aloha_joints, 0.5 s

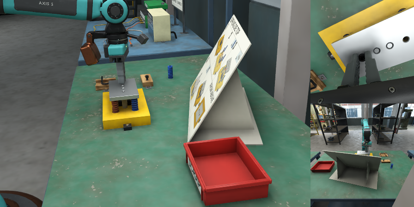R joints 22 -5 105 0 79 -168, 566 -206 99, 1 0 -100, -57 -82 0, 12. Camera 99 -1221 465, 46 80 -38, 85 -52 -6
[0.388, -0.086, 1.834, 0.003, 1.386, -2.926, 0.11]

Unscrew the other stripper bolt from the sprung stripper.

[0.387, -0.084, 1.832, 0.003, 1.393, -1.893, 0.24]
